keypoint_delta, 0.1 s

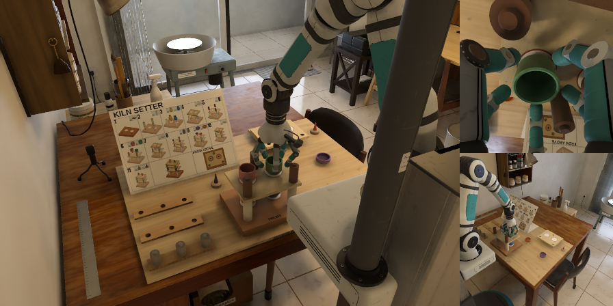R 115 683 933, 0 100 0, -94 0 33, 67, tips 0 -41 146, 39 -13 146, 24 33 146, -24 33 146, -39 -13 146. Base. Camera 860, -2 57 82, 100 4 0

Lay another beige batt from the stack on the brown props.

R501472505514500495485500505t500491500i508497500m505507500r495508500l491497500 B500500500
